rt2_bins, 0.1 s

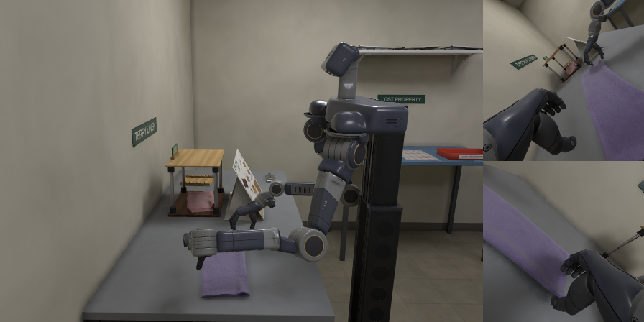R 397 -161 835, 17 0 -99, 98 7 17, 52, tips 15 13 125, 21 80 126, 4 80 125, -12 80 122, -28 82 109. L 533 230 920, 20 -38 -90, -14 90 -41, 57, tips 15 -11 124, 21 -83 125, 4 -83 125, -13 -83 122, -28 -85 109. Base. Camera 376 1294 1508, 2 -97 -24, -100 -2 0

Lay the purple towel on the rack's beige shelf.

0 128 127 137 128 128 128 116 128 128 128 128 128 128 128 128 128 128 128 128 128 128 128 122 116 129 136 136 124 103 128 128 128 128 128 128 128 128 128 128 128 128 128 128 128 128 128 128
